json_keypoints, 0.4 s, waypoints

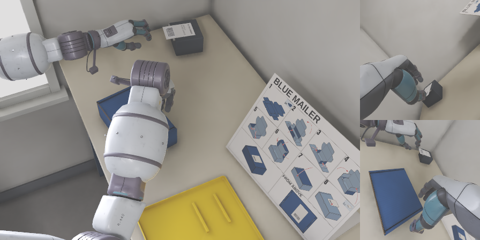R 733 -52 157, -13 -10 -99, 82 55 -16, 79, tips 21 1 154, 30 101 155, 6 101 155. L 883 260 157, 73 7 -68, -67 26 -69, 28, tips 22 -33 153, 30 -81 154, 6 -81 154. Base. Camera 290 -752 1141, 38 51 -77, 80 -60 0
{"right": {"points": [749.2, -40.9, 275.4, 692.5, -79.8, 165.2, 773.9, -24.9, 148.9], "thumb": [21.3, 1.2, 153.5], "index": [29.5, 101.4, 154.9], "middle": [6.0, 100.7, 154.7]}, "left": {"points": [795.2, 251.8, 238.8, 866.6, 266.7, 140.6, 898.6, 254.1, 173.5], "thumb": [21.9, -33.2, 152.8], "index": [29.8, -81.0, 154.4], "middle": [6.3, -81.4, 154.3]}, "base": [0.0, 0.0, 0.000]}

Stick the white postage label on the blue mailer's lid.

{"right": {"points": [749.2, -41.1, 275.3, 705.3, -70.9, 162.4, 760.9, -33.5, 151.3], "thumb": [21.3, 17.9, 153.5], "index": [29.5, 83.5, 154.9], "middle": [6.1, 82.8, 154.7]}, "left": {"points": [854.2, 308.9, 215.2, 927.1, 324.0, 118.1, 958.9, 311.3, 152.0], "thumb": [21.7, -33.3, 152.7], "index": [29.8, -81.3, 154.4], "middle": [5.8, -81.3, 153.7]}, "base": [-0.1, -0.3, 0.001]}
